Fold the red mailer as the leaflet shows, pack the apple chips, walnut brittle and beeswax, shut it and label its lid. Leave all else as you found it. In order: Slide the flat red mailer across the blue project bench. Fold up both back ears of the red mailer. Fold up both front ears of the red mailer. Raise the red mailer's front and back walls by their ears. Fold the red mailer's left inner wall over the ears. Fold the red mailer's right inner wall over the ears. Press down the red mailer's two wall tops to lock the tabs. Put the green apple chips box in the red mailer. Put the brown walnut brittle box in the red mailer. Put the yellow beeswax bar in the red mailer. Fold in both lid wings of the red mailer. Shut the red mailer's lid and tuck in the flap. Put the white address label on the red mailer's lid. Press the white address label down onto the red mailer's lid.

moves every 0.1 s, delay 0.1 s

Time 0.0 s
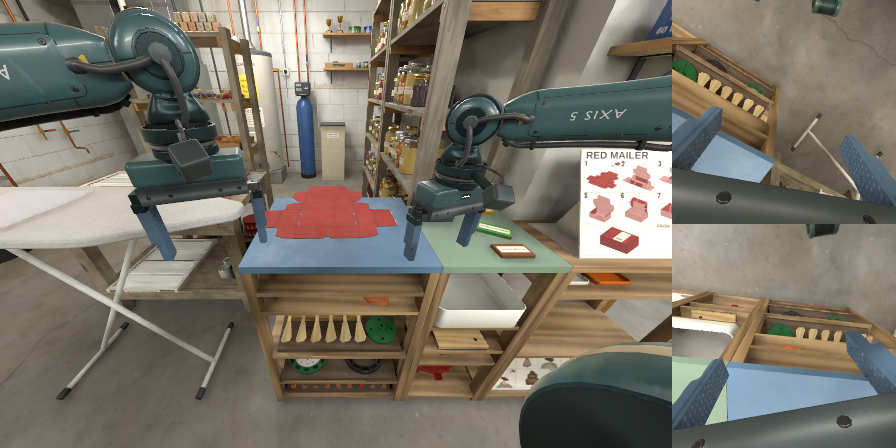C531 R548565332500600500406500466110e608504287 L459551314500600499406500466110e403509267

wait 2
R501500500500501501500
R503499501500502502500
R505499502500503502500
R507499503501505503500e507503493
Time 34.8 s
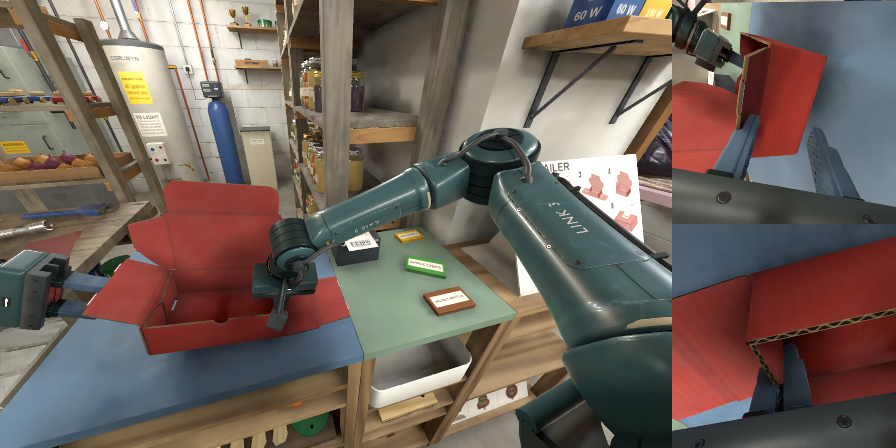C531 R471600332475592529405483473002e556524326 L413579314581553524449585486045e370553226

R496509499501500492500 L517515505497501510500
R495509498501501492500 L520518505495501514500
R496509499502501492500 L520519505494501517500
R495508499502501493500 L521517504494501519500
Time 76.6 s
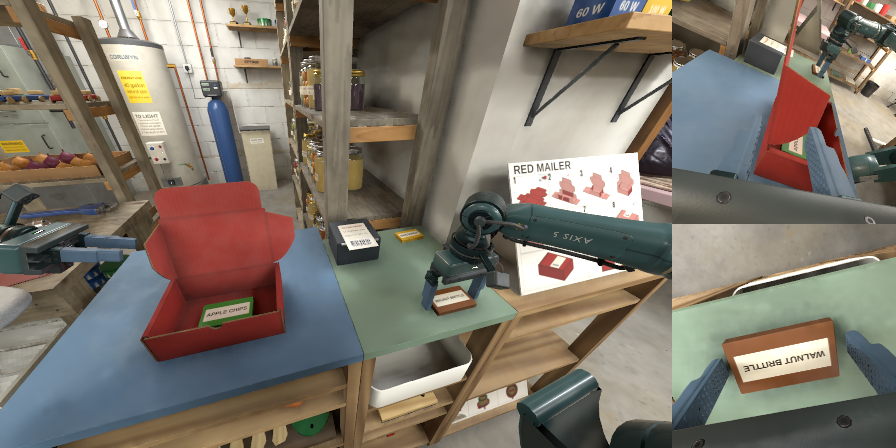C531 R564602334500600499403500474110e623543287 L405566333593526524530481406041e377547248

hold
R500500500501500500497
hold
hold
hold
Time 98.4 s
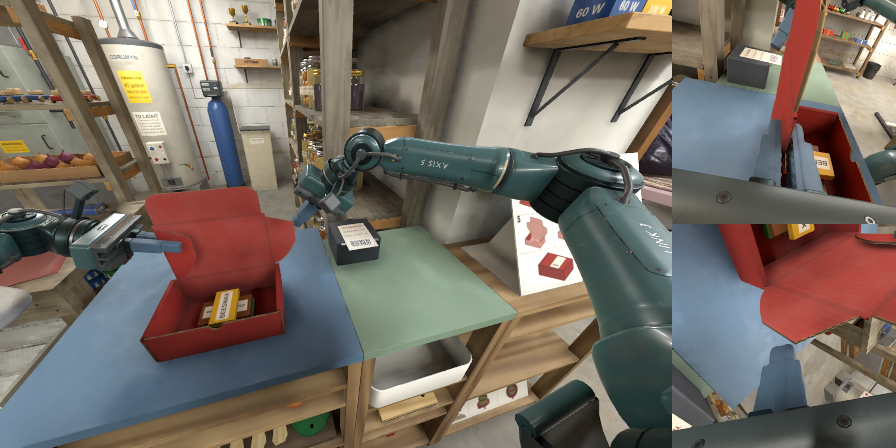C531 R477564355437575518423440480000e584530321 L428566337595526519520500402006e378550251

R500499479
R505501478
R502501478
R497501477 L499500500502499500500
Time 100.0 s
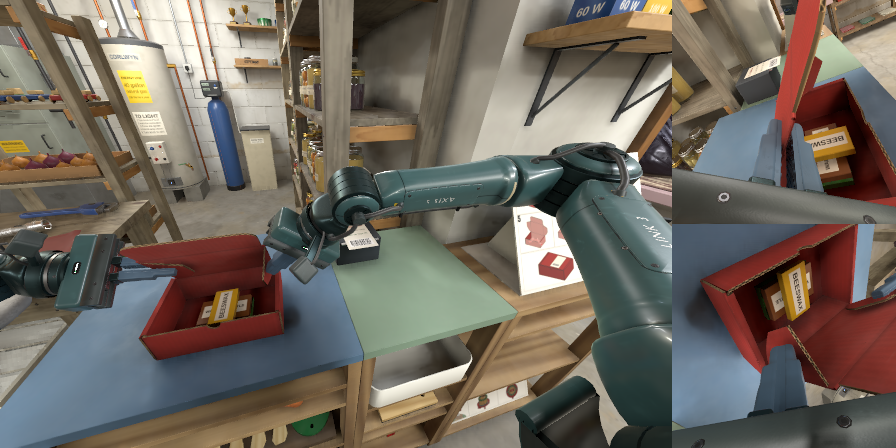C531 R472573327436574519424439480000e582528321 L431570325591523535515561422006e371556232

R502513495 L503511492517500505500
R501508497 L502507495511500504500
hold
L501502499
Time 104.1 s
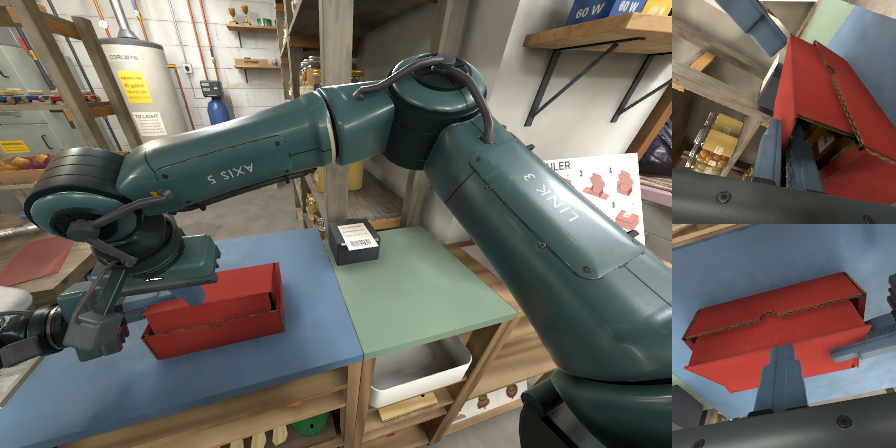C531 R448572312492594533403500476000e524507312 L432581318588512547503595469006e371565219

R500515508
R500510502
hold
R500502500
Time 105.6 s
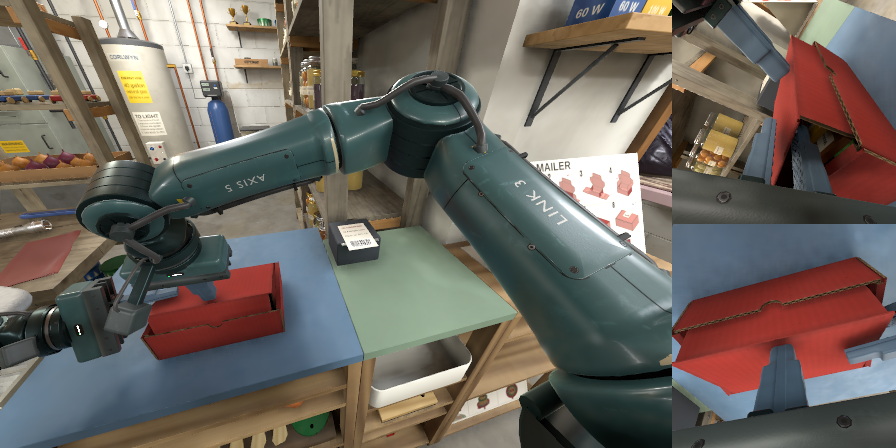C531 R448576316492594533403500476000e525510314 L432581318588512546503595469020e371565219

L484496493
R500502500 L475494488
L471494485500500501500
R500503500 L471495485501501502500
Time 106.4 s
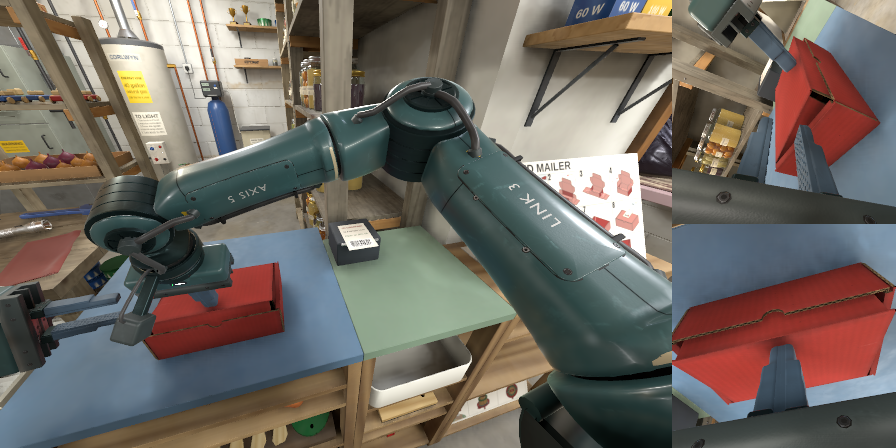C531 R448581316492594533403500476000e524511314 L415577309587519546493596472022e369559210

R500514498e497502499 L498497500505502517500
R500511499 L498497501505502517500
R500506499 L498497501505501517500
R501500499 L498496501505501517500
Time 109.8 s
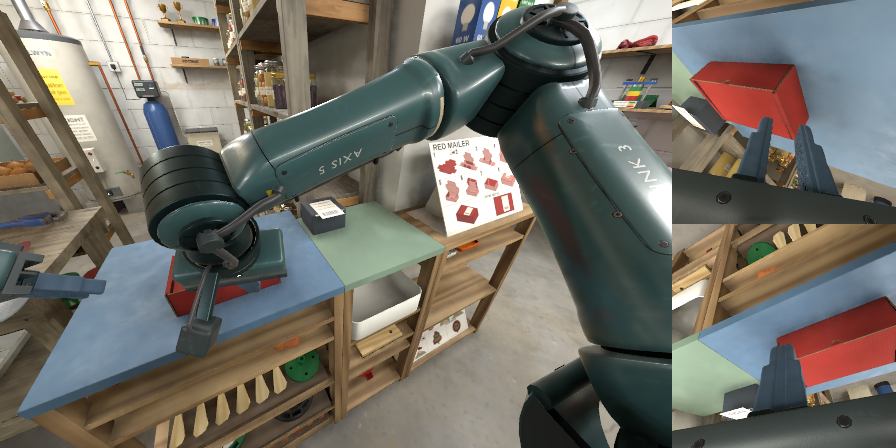C531 R469568313489588546403500476000e544499313 L408568311529576558406533505022e368547211

hold
hold
hold
hold
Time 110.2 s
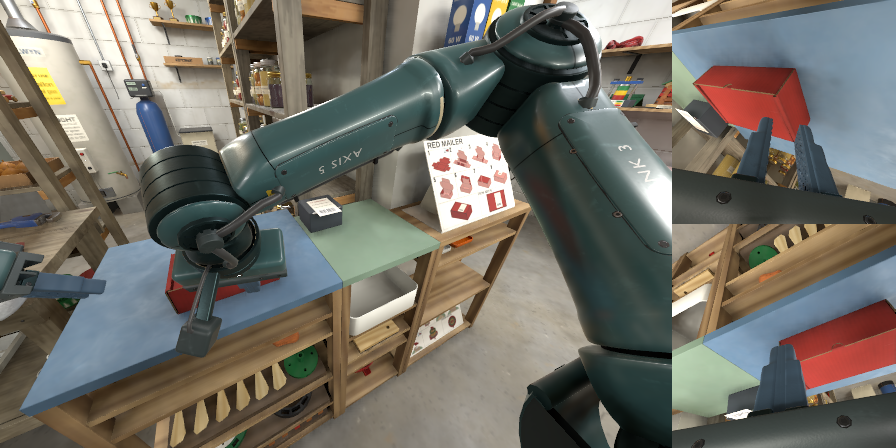C531 R469568313489588546403500476000e544499312 L408568311529576558406533505022e368547211

hold
hold
R500501499499500500500
R499502496496501502500
R497505492492503504500e504503503
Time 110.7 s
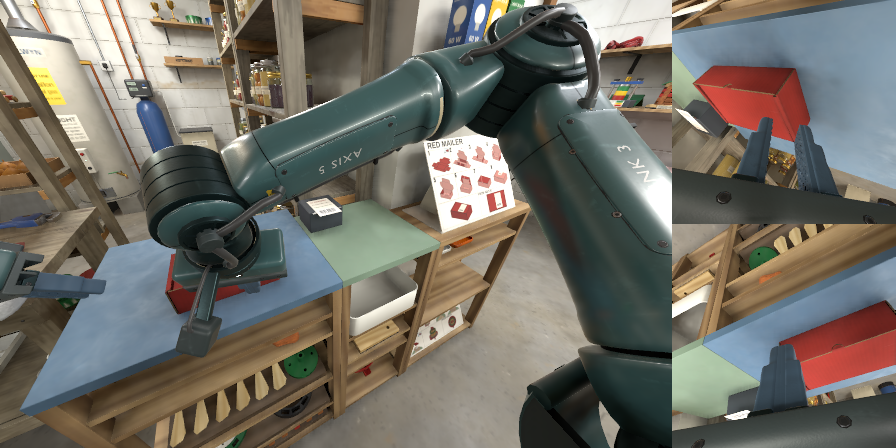C531 R469568312488589543403498477000e544499313 L408568311529576558406533505022e368547211

R494508487486505507500e505504504
R491509481481507509500e508508507
R488507476476509512500e511511508
R485503473471512514500e513513509
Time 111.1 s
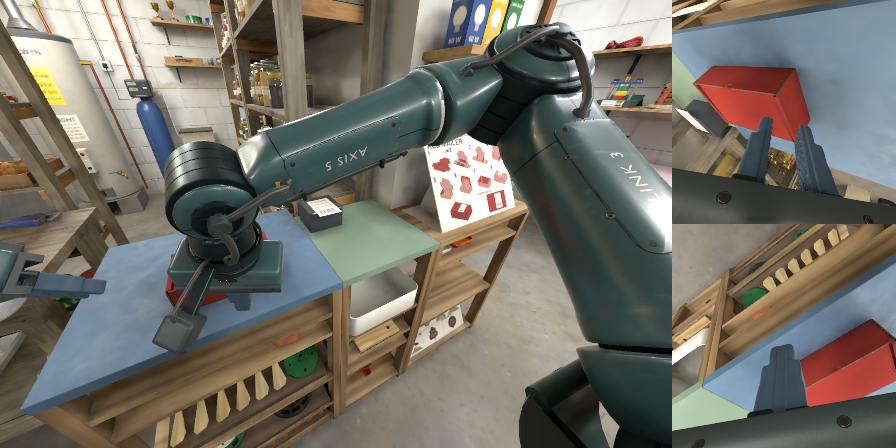C531 R466571306481595524402483487000e546501315 L408568311529576558406533505022e368547211

R481495471466516516500e515515511
R476487472462519518500e517518512
R472477478459522520500e519520511
R470466488457526521500e521522510
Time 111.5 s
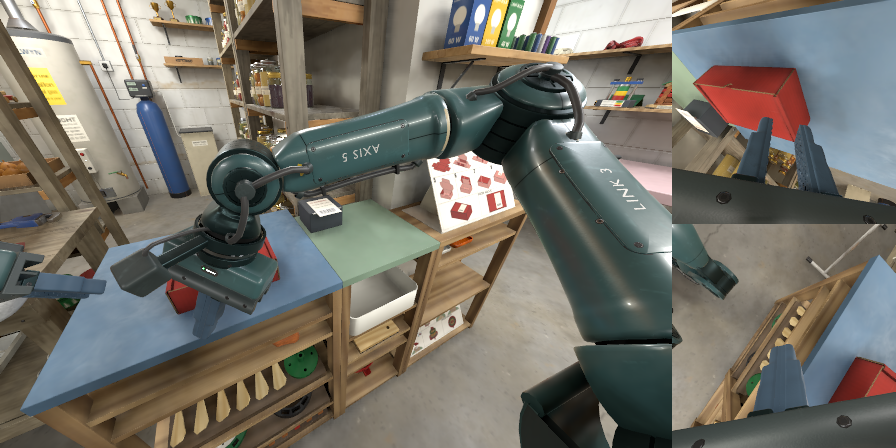C531 R455566292452585477415461535000e555510320 L408568311529576558406533505022e368547211

R469456503454530521500e523522509
R471450521452533521500e523524508
R476448542451536520500e524526507
R485451562450538520500e525528506
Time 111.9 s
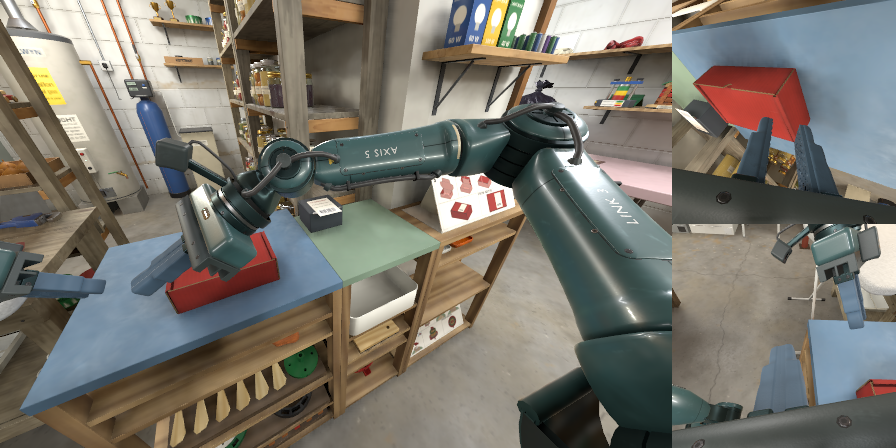C531 R444548298419546463451481585000e562517323 L408568311529576558406533505022e368547211

R497460581451539519500e527525503
R511474595452540517500
R524490602453541515500
R537506602454541514500
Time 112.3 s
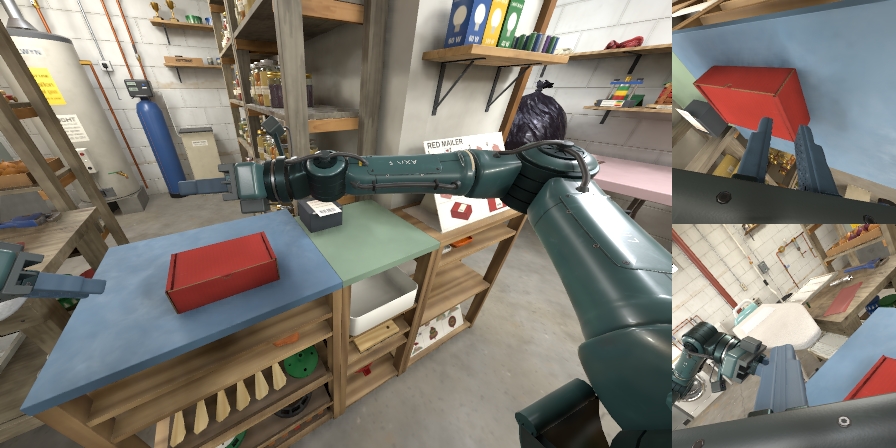C531 R446533341401503511511553584000e576530324 L408568311529576558406533505022e368547211

R548521596457540513500e523521496
R556534586460538511500e520524496
R561543572463535508500e520518494
R562547557468533506500
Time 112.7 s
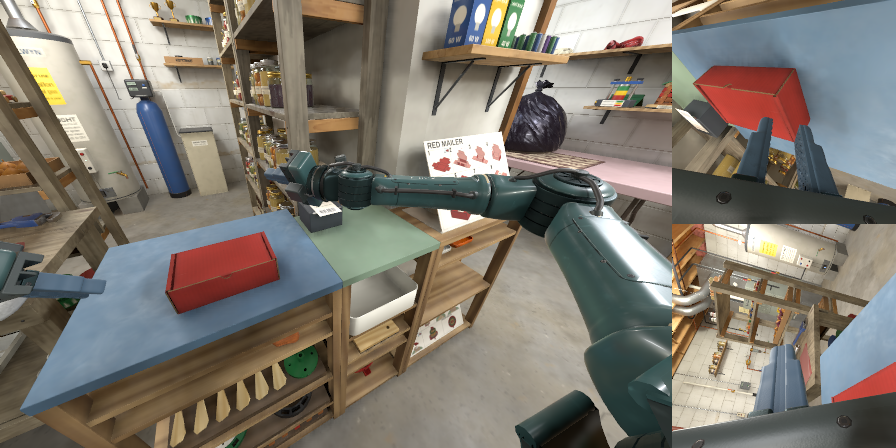C531 R470547379422511561531592523000e585538322 L408568311529576558406533505022e368547211

R559548543472530505500
R553544530475525504500
R545538519480521503500
R536530512485516501500
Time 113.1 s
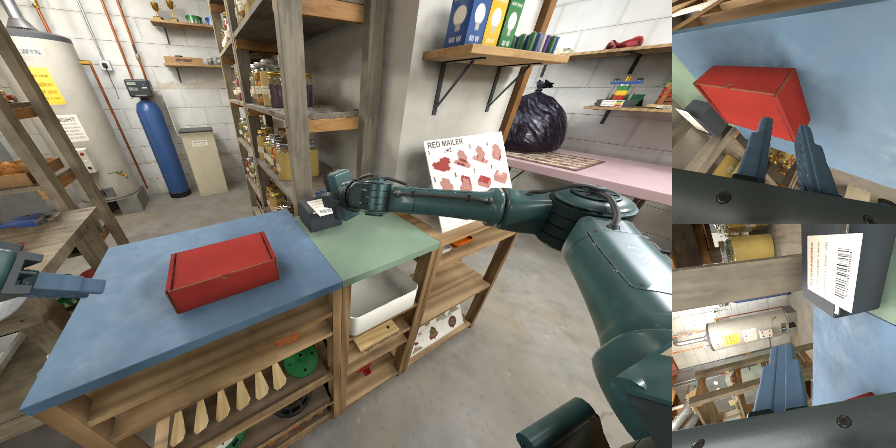C531 R494566393449534579524594475000e591542319 L408568311529576558406533505022e368547211

R526522507489511501500
R515513503494507500500
R505505501498503500500
hold
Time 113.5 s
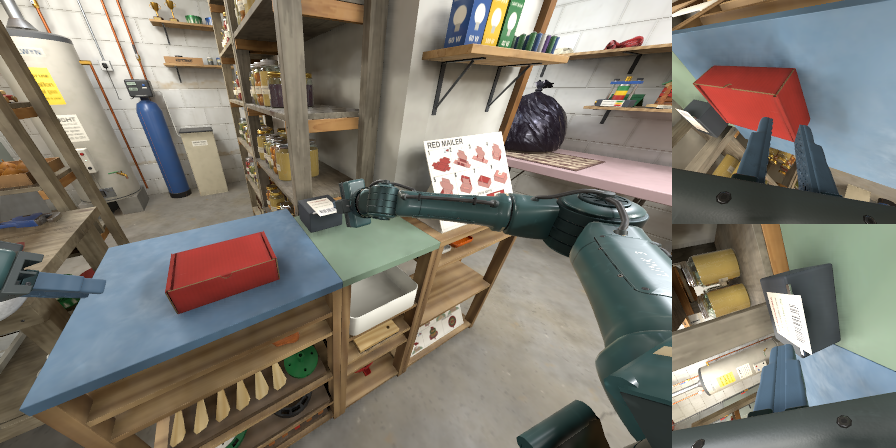C531 R502573395458542581520591463000e593543318 L408568311529576558406533505022e368547211

R500499500500500500500
R500499500
R500500500501500500530
R499506502506500503500
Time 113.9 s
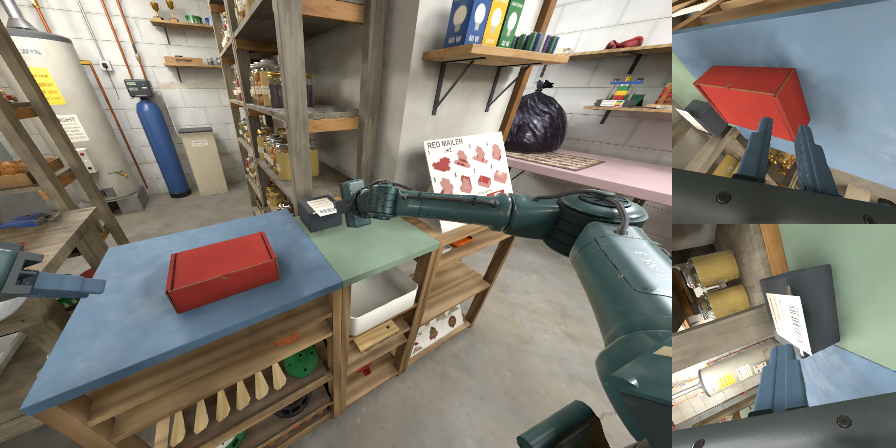C531 R502572395458542581519591463003e593543318 L408568311529576558406533505022e368547211

R499513504511500506500
R499517504514500507500
R498516504515500508500
R498515505515500508500
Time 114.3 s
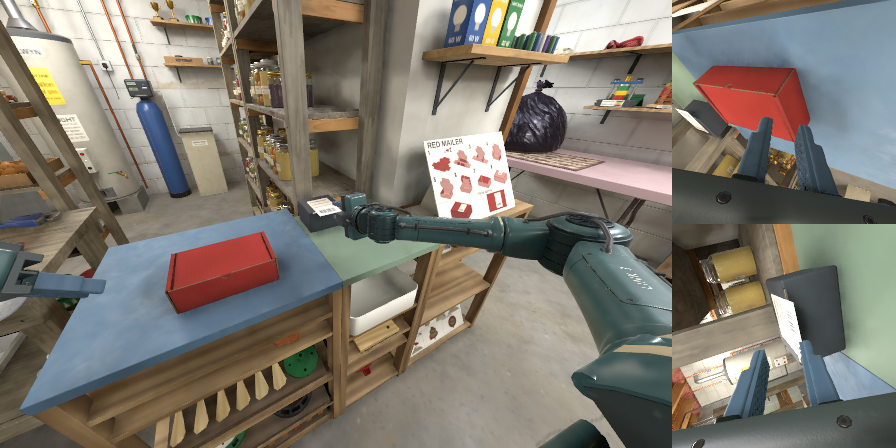C531 R501578397455524586511597479030e593552317 L408568311529576558406533505022e368547211

R498514506514500507500
R495510511512500505500
R491505517508500504500
R490502519504500502500
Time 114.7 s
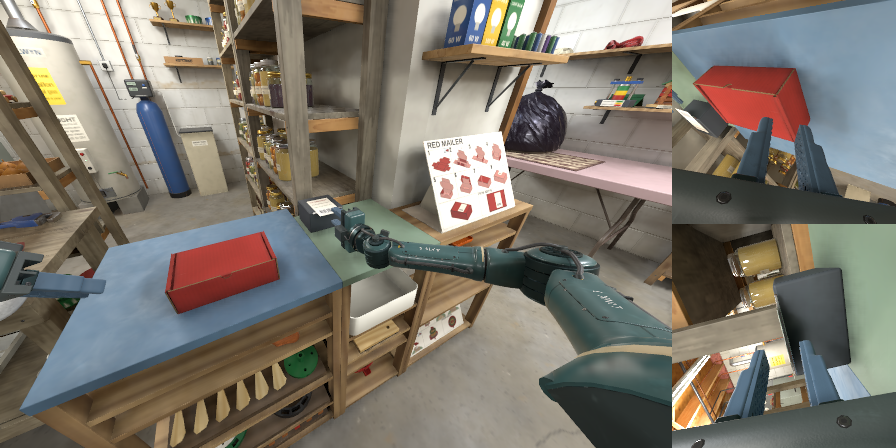C531 R499583401454503589501600497030e590566316 L408568311529576558406533505022e368547211

R491501517
R495500510
R498499503
hold
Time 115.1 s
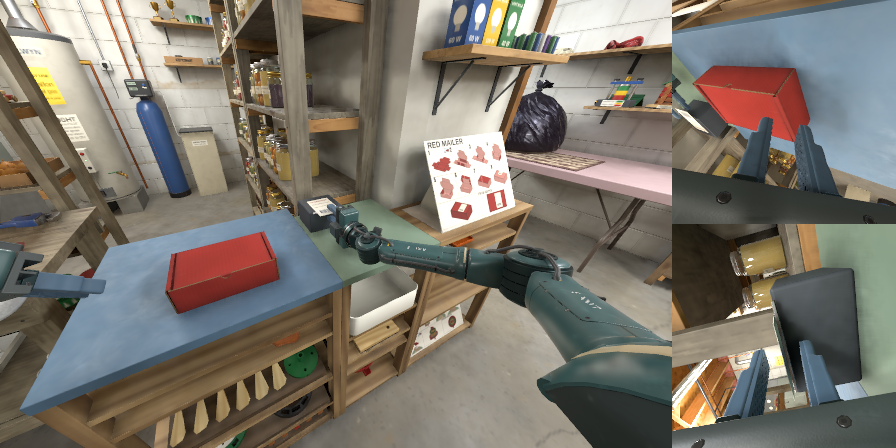C531 R496584407454501589500600499030e584569318 L408568311529576558406533505022e368547211

hold
R500500500500500500470 L500500500500500500478
hold
hold
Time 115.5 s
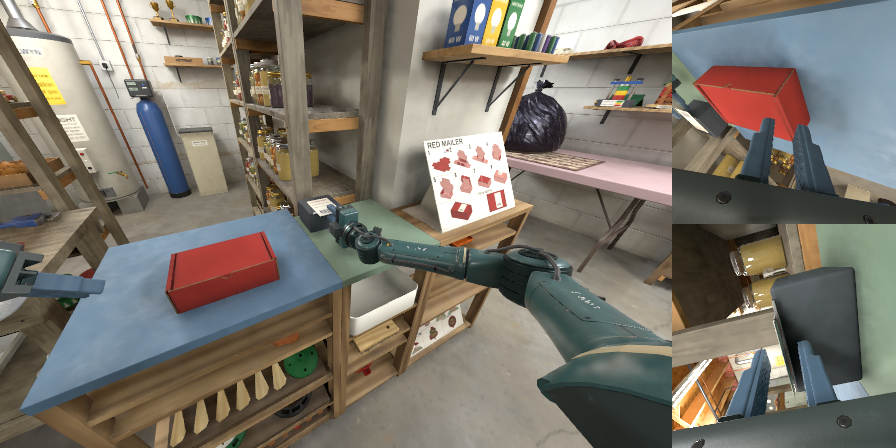C531 R496584407454501589500600499023e584569318 L408568311529576558406533505014e368547211

hold
hold
hold
hold
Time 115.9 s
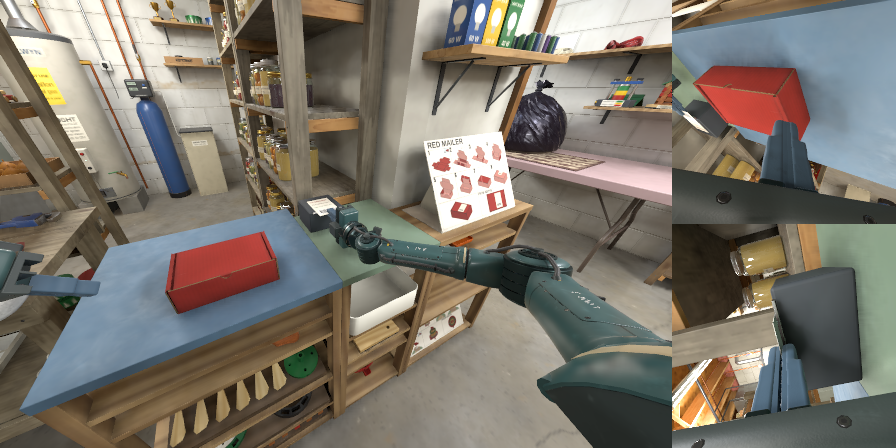C531 R496584407454501589500600499000e584569318 L408568311529576558406533505000e368547211

R502495497
R503488494
R505481489
R506476486
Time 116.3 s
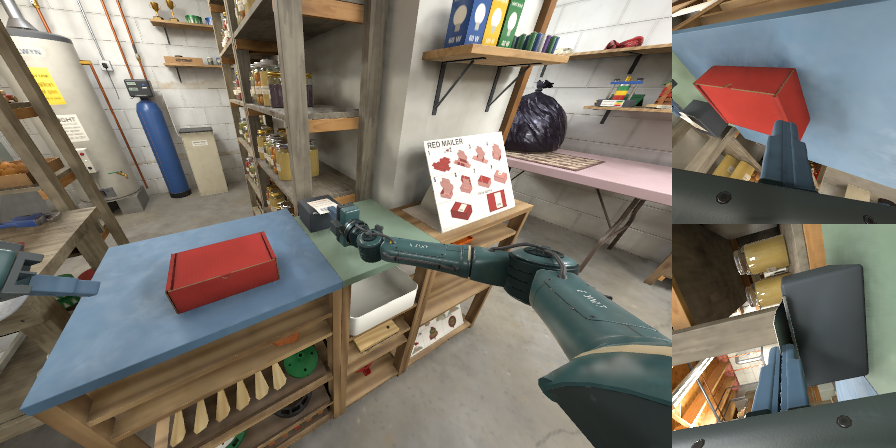C531 R497579404454501589500600499000e587566318 L408568311529576558406533505000e368547211

R500477482
R491482477
R478490471
R468496467499500499500e485499508
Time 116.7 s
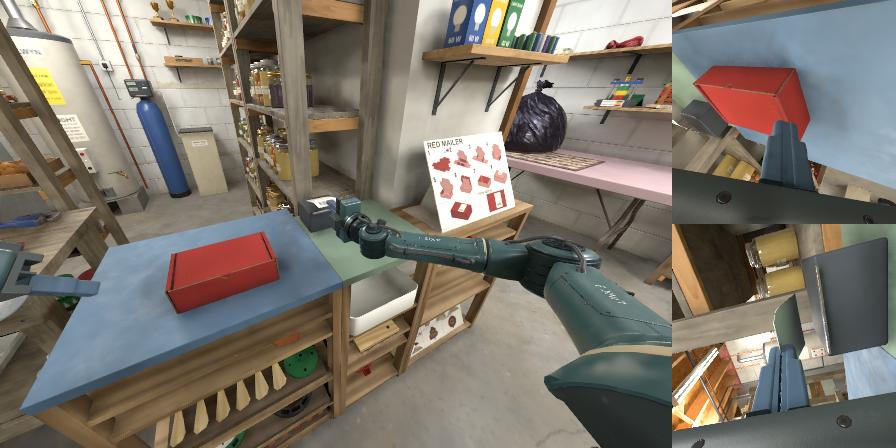C531 R495571396454501589500600499000e590563317 L408568311529576558406533505000e368547211

R463500465e478501510
R463500464499500499500 L501500502
R462501463 L506500517501502504500
R462502463499500500500 L512500534503504509500
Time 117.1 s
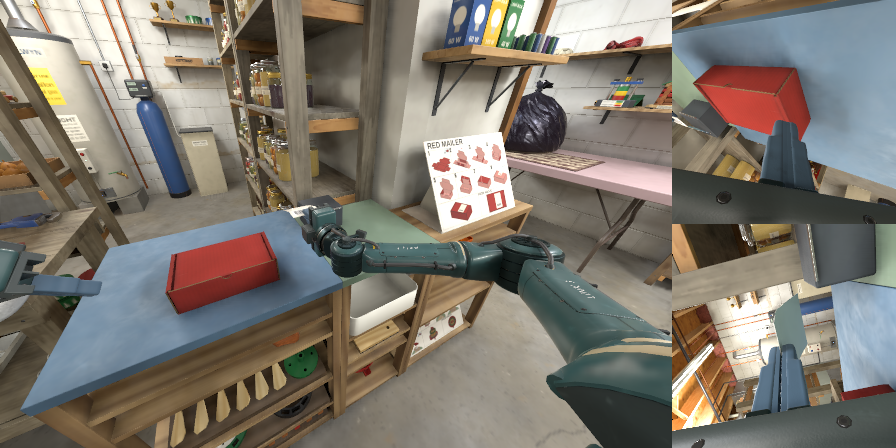C531 R479571380454503589502600498000e581564321 L409569312529576558405532505000e368547211

R462502464498500500500e464507508 L516500543504505510500
R462500463e461505507 L517500544504505510500
R462500463499500499500 L516499544504505511500
R462502464498500499500 L516499544504504511500
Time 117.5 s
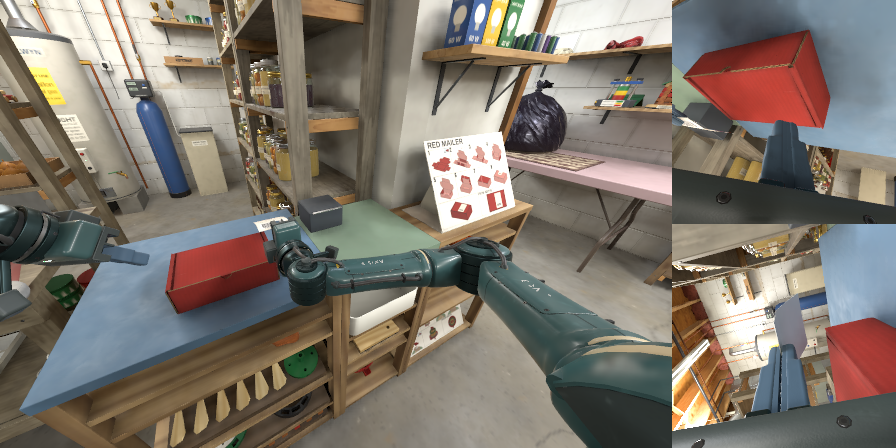C531 R462571363454505589502600496000e565568325 L416568331522577560402517514000e370548231

R462502464 L516499544504504511500
R464502466499499499500e457506495 L516500543504505510500
R474510477e470504495 L520506539503503507500
R485520490 L526514533
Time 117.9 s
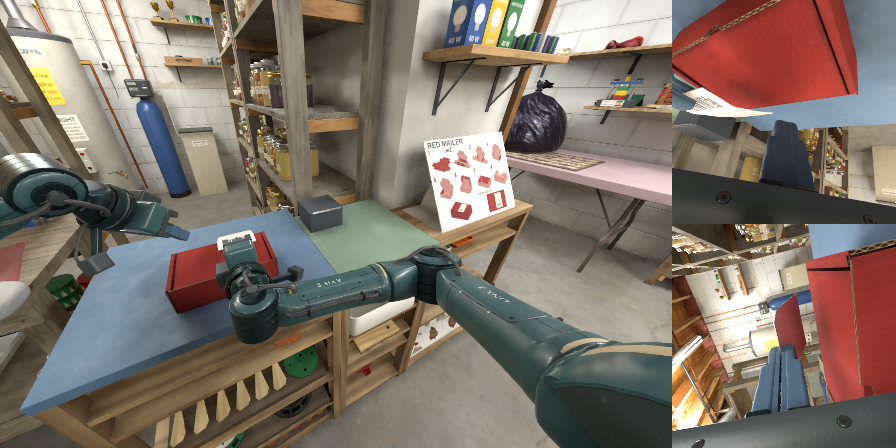C531 R446573348453507588504600494000e545572324 L423569350515576563402501521000e378547251

R493524498 L529519530
R497523500 L527519528
R499514501 L517512518
L506504506
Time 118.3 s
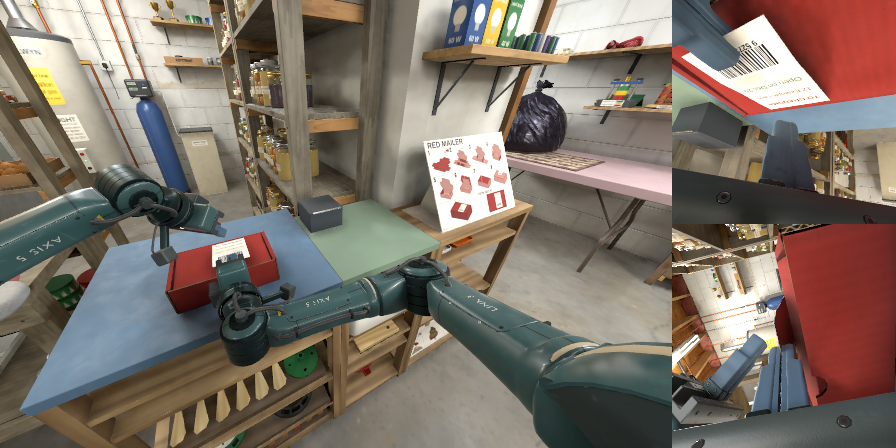C531 R443583347453507588504600494000e541577321 L435577363513576563402500521000e389550265

hold
hold
hold
hold
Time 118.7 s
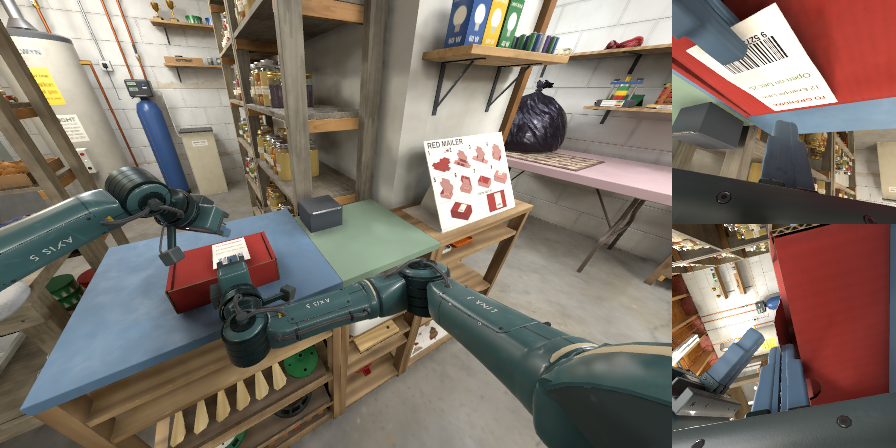C531 R443583347453507588504600494000e541577321 L435577363514576564402500521000e389550266

R501500499 L498508503
R503500499 L497517506
L498519506
L498515504
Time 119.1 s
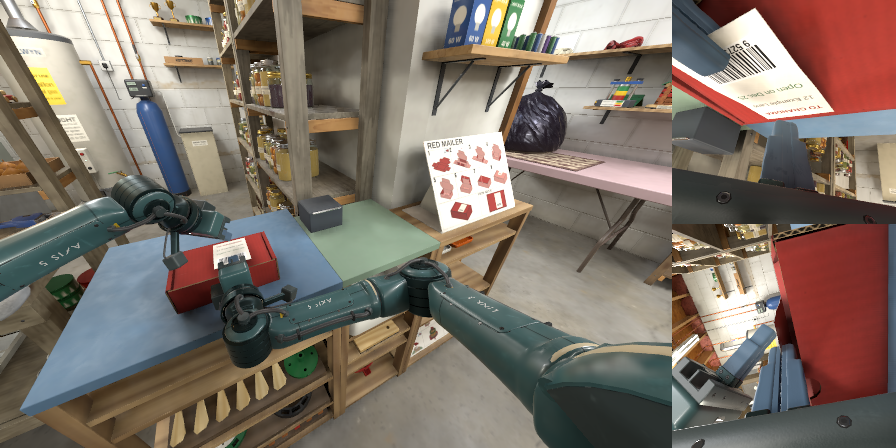C531 R444583347453507588504600494000e542577321 L434582365514576563402500521000e390551266

L499513501
L500511500
L500507500
hold
